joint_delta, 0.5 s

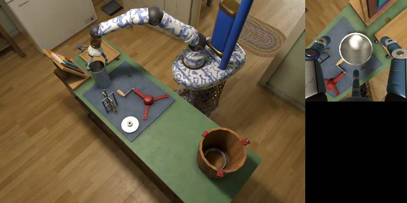R joints 26 42 -2 67 1 55 120, 631 -294 255, 26 -13 -96, -83 -55 -14, 123, tips 0 -71 148, 59 34 149, -60 34 149. Torso joints 577. Base. Camera 770 691 1333, -23 -43 -87, -84 54 -4

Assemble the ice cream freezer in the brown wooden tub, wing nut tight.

R510533517555481407510493t500505498i496498498m502499497
